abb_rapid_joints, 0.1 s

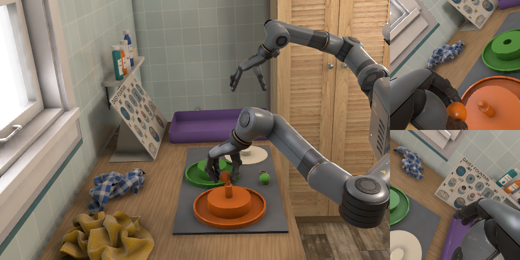R joints 51 96 -26 103 -91 74 -153, 542 -263 275, 3 -3 -100, 100 -1 3, 96, tips 17 -13 122, 29 106 123, 6 107 125, -18 107 121. L joints 55 71 -43 121 65 -73 42, 587 213 149, -1 0 -100, -95 32 0, 29, tips 17 -24 123, 26 -69 125, 6 -69 124, -14 -63 121. Torso joints 592. Camera 437 1360 776, 18 -91 -38, -98 -17 -7
T_ROB_R: MoveAbsJ [51.0,96.3,-25.9,103.2,-91.0,74.4,-153.1], vmax, fine, tool0;
T_ROB_R: g_MoveTo 96.0;
T_ROB_R: Set_thumb [16.9,-12.7,121.9];
T_ROB_R: Set_index [29.1,106.0,123.5];
T_ROB_R: Set_middle [5.6,107.0,124.6];
T_ROB_R: Set_ring [-18.0,106.8,121.1];
T_ROB_L: MoveAbsJ [55.2,71.2,-43.3,120.8,65.5,-73.3,41.7], vmax, fine, tool0;
T_ROB_L: g_MoveTo 28.9;
T_ROB_L: Set_thumb [16.7,-23.6,123.3];
T_ROB_L: Set_index [25.5,-69.0,124.9];
T_ROB_L: Set_middle [5.6,-69.1,124.1];
T_ROB_L: Set_ring [-14.0,-63.1,121.2];
Set_torso [592.1];

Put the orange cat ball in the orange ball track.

T_ROB_R: MoveAbsJ [51.0,96.6,-25.7,103.0,-90.9,74.3,-153.0], vmax, fine, tool0;
T_ROB_L: MoveAbsJ [52.4,74.5,-44.1,117.9,66.6,-67.9,37.1], vmax, fine, tool0;
T_ROB_L: g_MoveTo 14.0;
T_ROB_L: Set_thumb [18.5,-35.6,120.5];
T_ROB_L: Set_index [24.5,-61.5,123.0];
T_ROB_L: Set_middle [5.6,-66.7,123.6];
T_ROB_L: Set_ring [-14.4,-63.8,121.2];
Set_torso [590.0];
